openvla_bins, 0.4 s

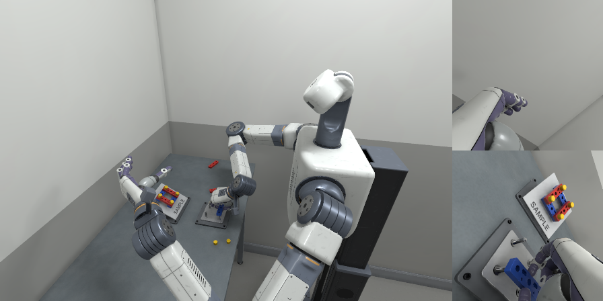R -22 260 1071, 7 65 76, -98 -10 18, 9, tips 18 30 107, 18 63 108, 7 45 65, -10 42 58, -22 41 53. L -218 41 670, 19 -58 79, 97 21 -8, 96, tips 15 12 123, 21 -106 124, 4 -106 125, -13 -107 122, -28 -104 102. Camera 784, 0 -88 -48

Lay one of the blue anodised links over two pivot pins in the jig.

128 130 130 128 128 128 0 128 128 128 128 128 128 128 128 128 128 128 128 128 128 128 128 128 128 128 128 128 255 128 128 128 128 128 128 128 128 128 128 128 128 128 128 128
